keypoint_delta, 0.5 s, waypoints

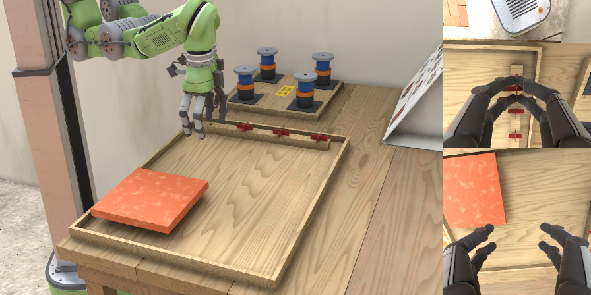R -65 533 1160, 1 100 0, 48 -1 88, 78, tips 19 -47 146, 18 47 147, -18 47 147, -18 -47 147. L -65 610 1481, 0 100 0, 41 0 91, 0, tips 19 5 146, 18 -9 146, -18 -7 146, -18 7 146. Base. Camera 1515, -2 46 89, 100 5 0

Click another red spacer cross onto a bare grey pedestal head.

R576501555520499537479499466t500523500i500478500m500478500r500522500 L557425548496499502501499500t500493496i500513495m500512495r500489495 B500500500
